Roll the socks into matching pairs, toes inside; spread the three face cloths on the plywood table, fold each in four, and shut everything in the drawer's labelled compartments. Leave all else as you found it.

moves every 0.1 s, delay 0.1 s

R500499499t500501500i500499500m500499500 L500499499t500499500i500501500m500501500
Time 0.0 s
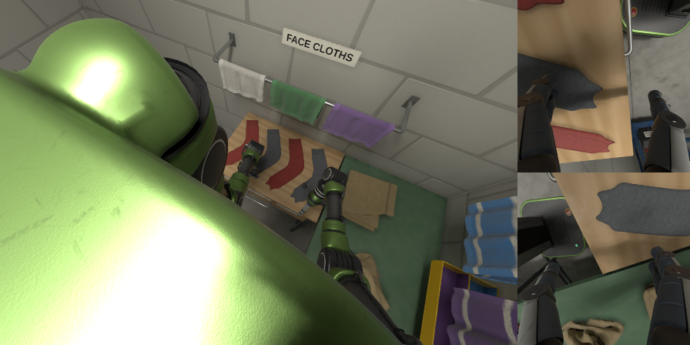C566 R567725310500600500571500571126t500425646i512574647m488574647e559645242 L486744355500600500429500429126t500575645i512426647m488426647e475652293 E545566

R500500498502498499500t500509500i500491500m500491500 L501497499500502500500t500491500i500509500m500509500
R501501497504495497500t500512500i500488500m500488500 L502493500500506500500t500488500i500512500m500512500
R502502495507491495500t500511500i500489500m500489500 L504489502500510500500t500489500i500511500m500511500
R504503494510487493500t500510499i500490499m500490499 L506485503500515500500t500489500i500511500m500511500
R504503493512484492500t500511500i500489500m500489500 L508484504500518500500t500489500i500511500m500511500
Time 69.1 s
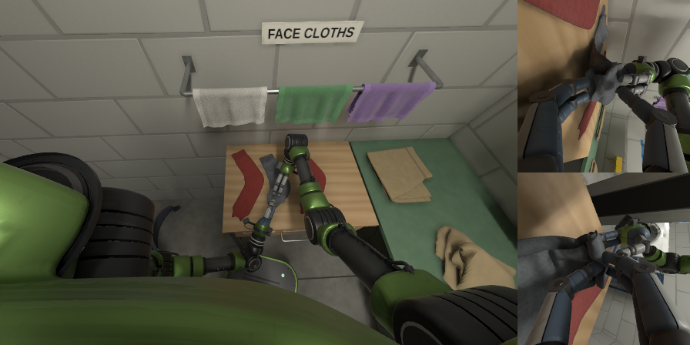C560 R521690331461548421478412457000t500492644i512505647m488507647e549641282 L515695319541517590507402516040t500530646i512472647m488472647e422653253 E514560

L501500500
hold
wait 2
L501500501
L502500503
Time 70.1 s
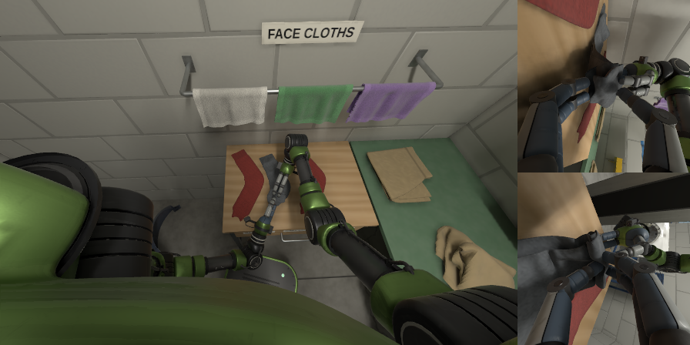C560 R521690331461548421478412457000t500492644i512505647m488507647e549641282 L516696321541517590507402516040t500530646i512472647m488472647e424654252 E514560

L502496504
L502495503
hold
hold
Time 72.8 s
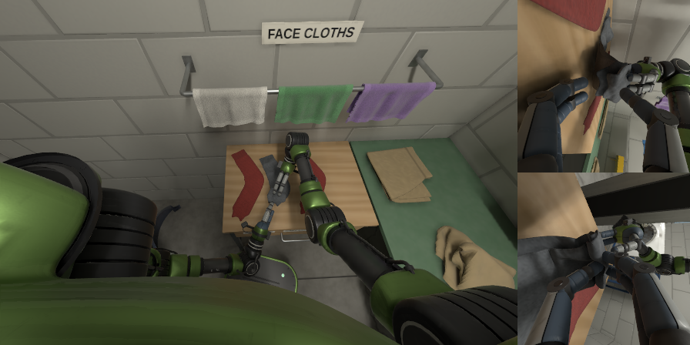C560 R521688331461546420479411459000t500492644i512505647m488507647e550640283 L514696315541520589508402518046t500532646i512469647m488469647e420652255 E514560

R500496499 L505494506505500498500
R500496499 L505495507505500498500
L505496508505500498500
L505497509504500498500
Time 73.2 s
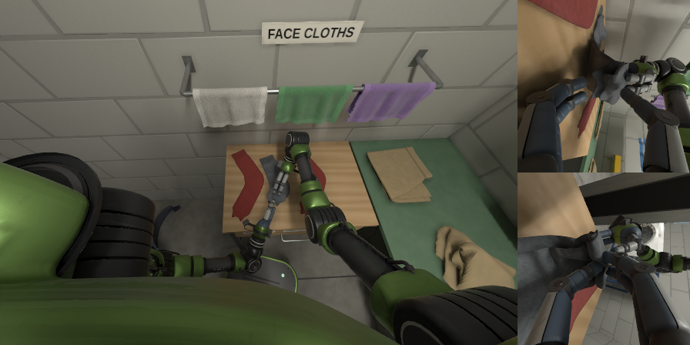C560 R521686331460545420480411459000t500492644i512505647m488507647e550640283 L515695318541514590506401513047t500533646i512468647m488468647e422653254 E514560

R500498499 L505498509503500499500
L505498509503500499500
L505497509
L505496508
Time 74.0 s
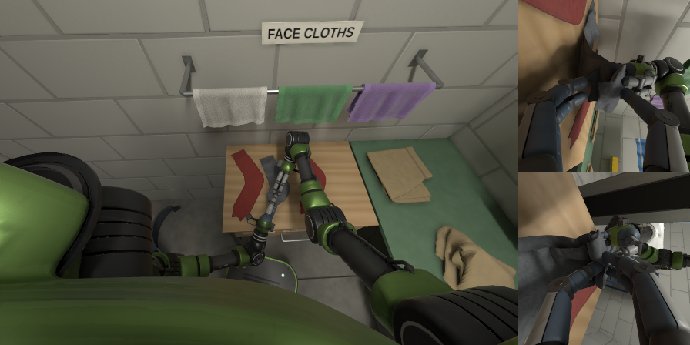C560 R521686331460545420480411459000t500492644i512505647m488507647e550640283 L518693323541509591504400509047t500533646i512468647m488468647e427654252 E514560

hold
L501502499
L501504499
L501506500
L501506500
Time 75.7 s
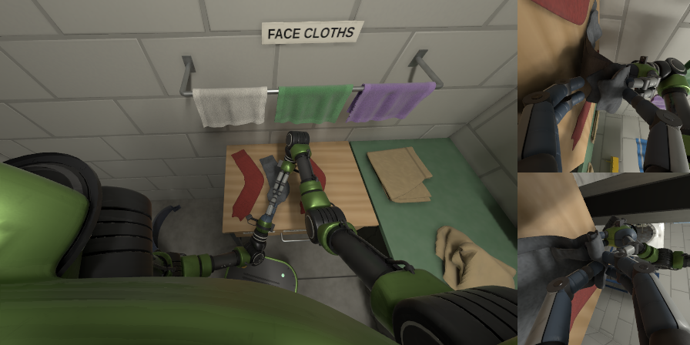C560 R521686331460546420480411459000t500491644i512505647m488507647e550640283 L518695323541509591503400508056t500537645i512464647m488463647e429655252 E514560

L500498500i500498500
L501497500499500501500t500502500
L501497500t500502500
L501497500t500502500
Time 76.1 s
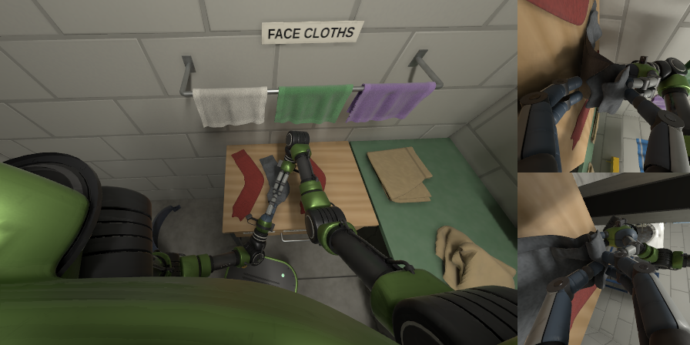C560 R521686331460545420480411459000t500491644i512505647m488507647e550640283 L518694324541510591504400509060t500539645i512461647m488462647e429655252 E514560

Lt500502500
Lt500502500
Lt500502500
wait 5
L501498500t500496501i500505500m500505500
L501497501t500495500
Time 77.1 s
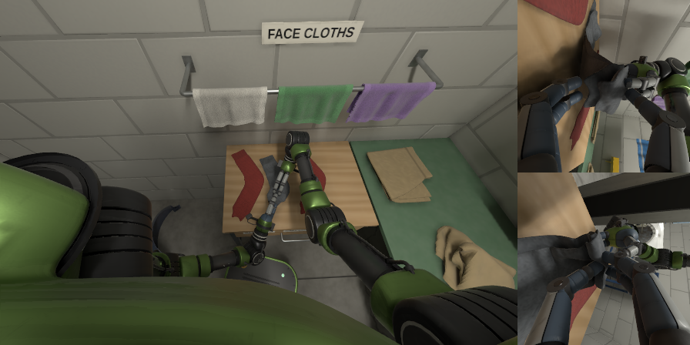C560 R521686331460545420480411459000t500492644i512505647m488507647e550640283 L518694324541510591504401509062t500541645i512461647m488462647e428655252 E514560

L501496502t500495500i500505500m500505500
L501496502500500500500t500495500i500505500m500505500
L501496501t500495500i500505500m500505500
L500496499t500495500i500505500m500505500
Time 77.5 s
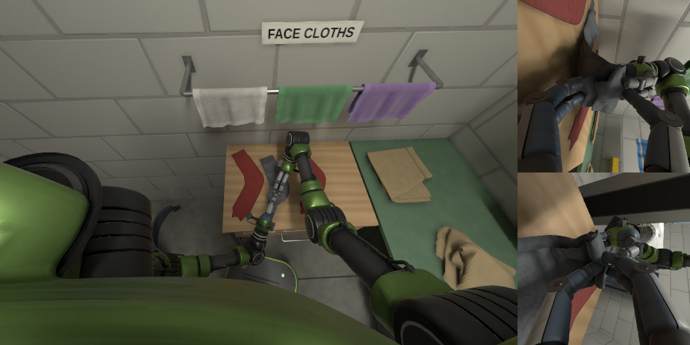C560 R521686331460545420480411459000t500491644i512505647m488507647e550640283 L518693324541510591504400509054t500537645i512466647m488466647e428654251 E514560

L499496497t500495500i500505500m500506500
L498496496t500495500i500505500m500506500
L498496494t500495500i500505500m500506500
L497496494t500495500i500505500m500506500
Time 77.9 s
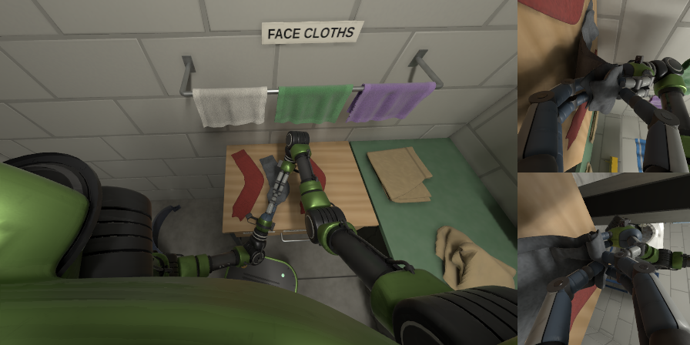C560 R521686331460545420480411459000t500492644i512505647m488507647e550640282 L518692324541510591504400509043t500532645i512471647m488472647e427654251 E514560

L498495493t500495500i500505500m500506500
L498495494t500496500i500505500m500506500
L498495494t500496500i500505500m500506500
L498496495t500496500i500505500m500506500
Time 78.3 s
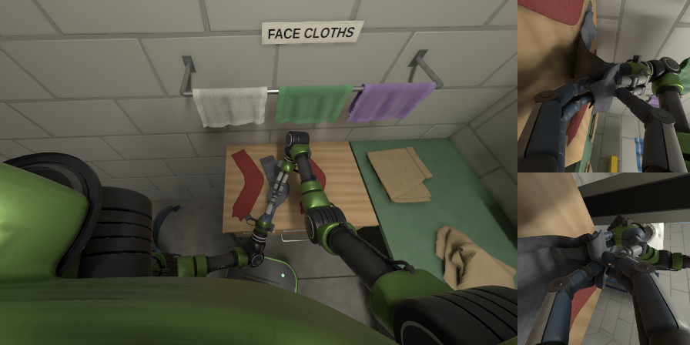C560 R521686331460545420480411459000t500492644i512505647m488507647e550641282 L517691322541510591504401509031t500526645i512477647m488479647e425654251 E514560

L498497495t500496500i500505500m500506500
Lt500496500i500505500m500506500
L499500497t500496500i500505500m500506500
Lt500496501i500505500m500506500
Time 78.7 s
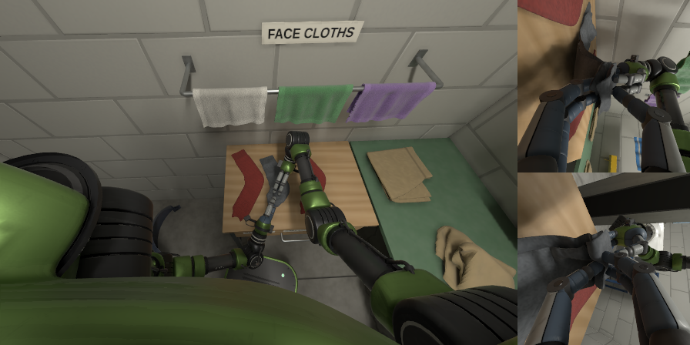C560 R521686331460545420480411459000t500492644i512505647m488507647e550641282 L516689321541510591504400509019t500521645i512483647m488486647e423653252 E514560

L500501498t500496501i500505500m500506500
L500502498t500495500i500505500m500506500
Lt500494500i500506500m500506500
L500502498t500494500i500506500m500507500
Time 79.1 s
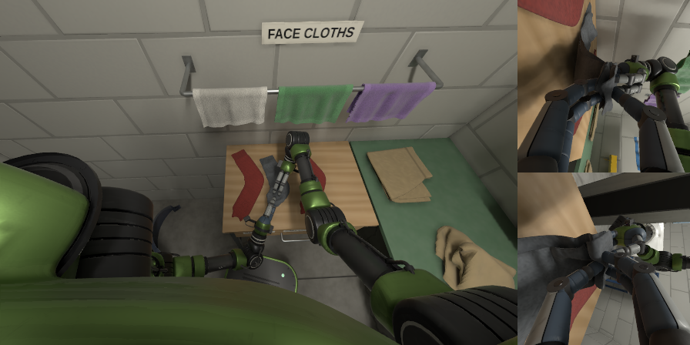C560 R521686331460545420480411459000t500492644i512505647m488507647e550641282 L516690320541510591504400509009t500516646i512488647m488493647e423653252 E514560

Lt500494500i500506500
Lt500494500i500506500m500505499
Lt500492499i500507499
Lt500494497i500504498m500506497
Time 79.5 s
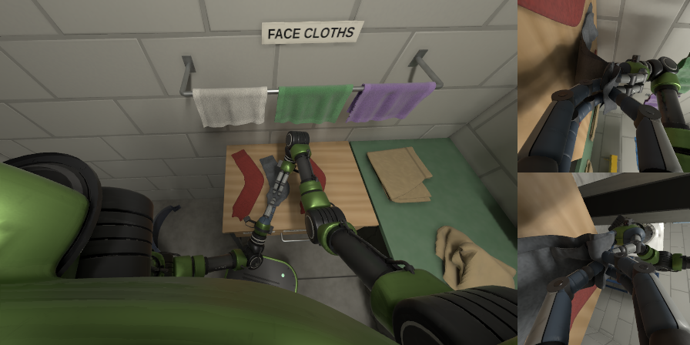C560 R521686331460545420480411459000t500492644i512505647m488507647e550641282 L516690320541510591504400509001t500513647i512493647m488496648e423653252 E514560

Lt500485493i500511495m500513494
Lt500476486i500518490m500520489
Lt500469482i500523487m500525485
Lt500470482
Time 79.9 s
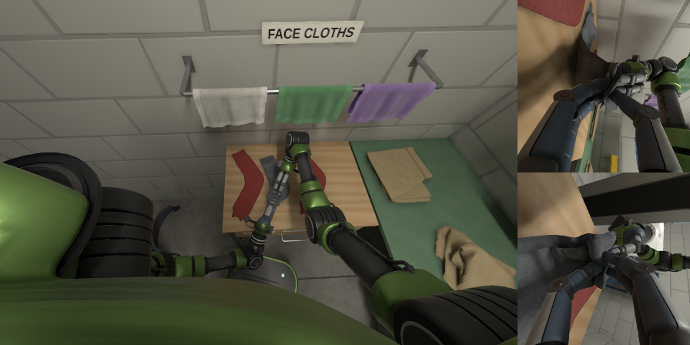C560 R521686331460545420480411459000t500492644i512505647m488507647e550641282 L516690320541510591504400509000t500511646i512496647m488497648e423653252 E514560

hold
Lm500524486
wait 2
Rt500521488i500482490m500482490
Rt500505496i500498496m500497496
Rt500486501i500516500m500514499
Rt500479502i500521500m500520500
Rt500477502i500523500m500522500
Rt500487501i500514500m500513500
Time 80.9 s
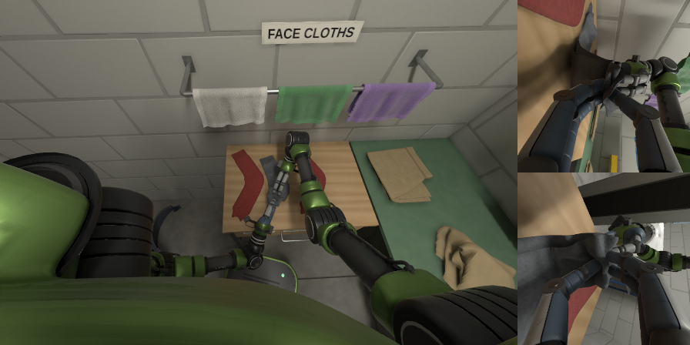C560 R521686331460545420480411459008t500487644i512511646m488513646e550641282 L516690320541510591504400509000t500510646i512496647m488497648e423653252 E514560

Rt500496500i500506500m500504500
hold
Ri500499500
Rt500501500
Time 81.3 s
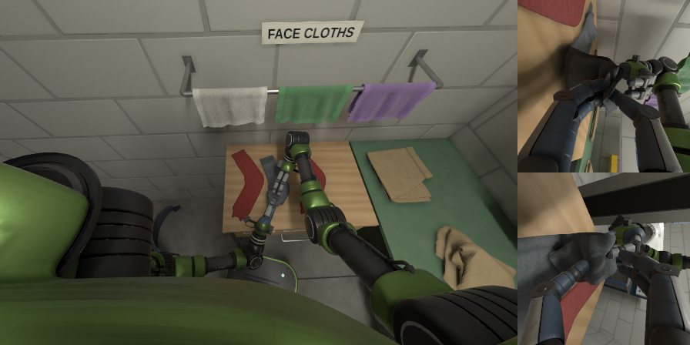C560 R521686331460545420480411459041t500470645i512529646m488528646e550641282 L516690320541510591504400509000t500510646i512496647m488497648e423653252 E514560

Ri500499500
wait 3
R502501502 L500500498
R504502505501500499500 L499501496499500500500
R508503507502500498500 L497502494498500501500
R511504506503500498500 L496502492497501501500
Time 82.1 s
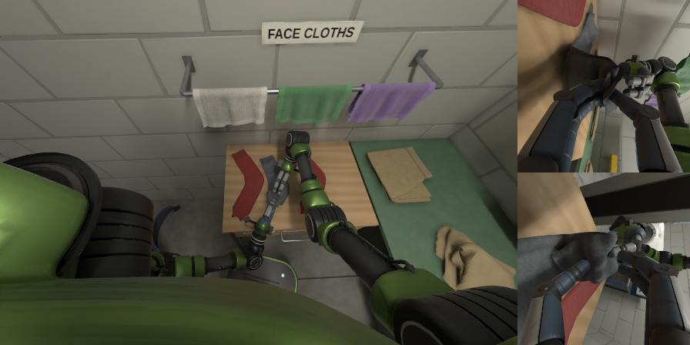C560 R522686332460545420480411459040t500471645i512528646m488528646e550640283 L516691320541510591504401509000t500510646i512496647m488497648e423653252 E514560

R515504503506500497500 L495503491495501502500
R520504498509500496500 L495504489494500503500
R525503493511500495500 L495504488493500504500
R528503487513500494500 L495505487492500504500
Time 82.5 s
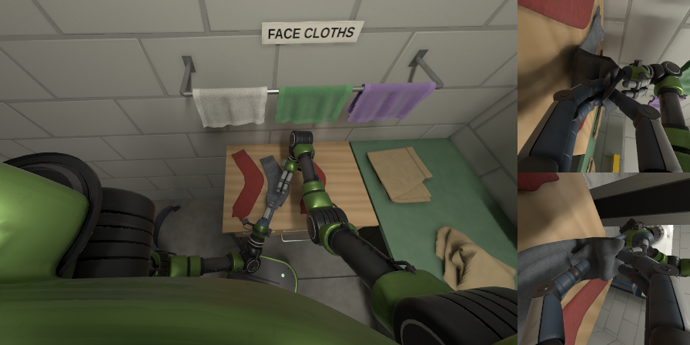C560 R527688333462553424476415453040t500471645i512528646m488528646e551641282 L514692317541517590507401515000t500510646i512496647m488497648e420652253 E514560

R530502484513500493500 L495505487491500504500
R530502481514500493500 L495506488491500504500t500471483
R527501480514500493500 L496505490491500504500
R524500480516500492500 L497505492491500504500
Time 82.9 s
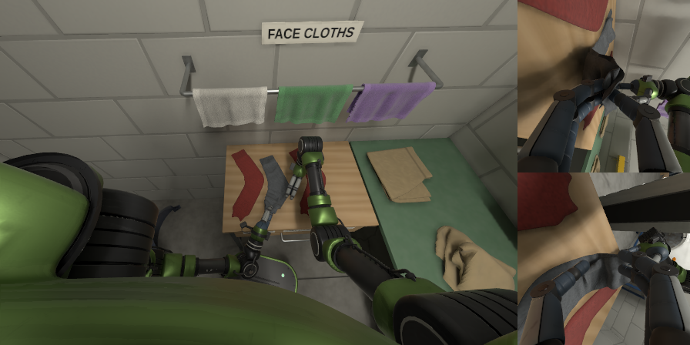C560 R537690328467567433470426440040t500471645i512528646m488528646e554647271 L512694313540528587511404525000t500510646i512496647m488497648e415651256 E514560

R521499480517500492500 L497504493490500504500
R520499479518500491500 L498504494489500505500
R518499478519499491500 L498503494489500505500
R517499478519499490500 L499503495489500505500
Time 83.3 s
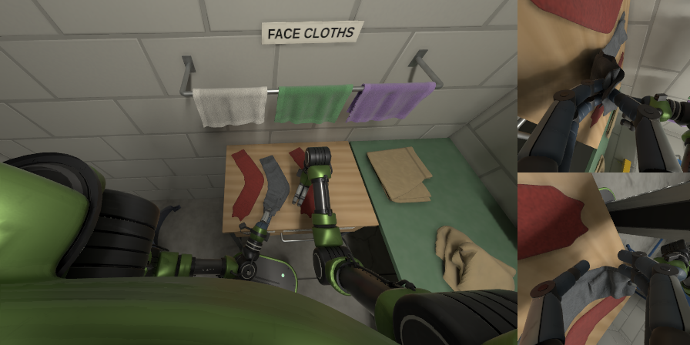C560 R544690322474582449463442427040t500471645i512528646m488528646e555653256 L511696311538540583516408536000t500510646i512496647m488497648e412649258 E514560

R516499477519500490500 L499503496489500505500
R515499477519500490500 L499503497489500505500
R513499477518500491500 L499503497489500505500
R510499478517500492500 L499502498490500504500
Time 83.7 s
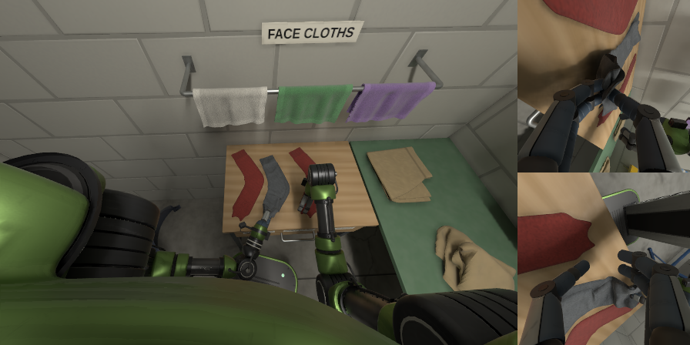C560 R550690315485593468458464417040t500471645i512528646m488528646e555657239 L511698310535552577522415548000t500510646i512496647m488497648e409648258 E514560

R507499481514500494500 L500502498492500503500
R505499485510500495500 L500501499494500502500
R503499491506500497500
hold
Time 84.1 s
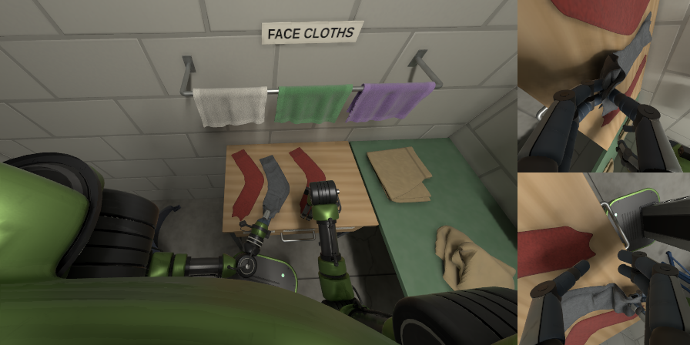C560 R552690311491598482456480413040t500471645i512528646m488528646e556657223 L511699310534560573525420555000t500510646i512496647m488497648e408648257 E514560

hold
hold
L500501498
L499502495500500501500
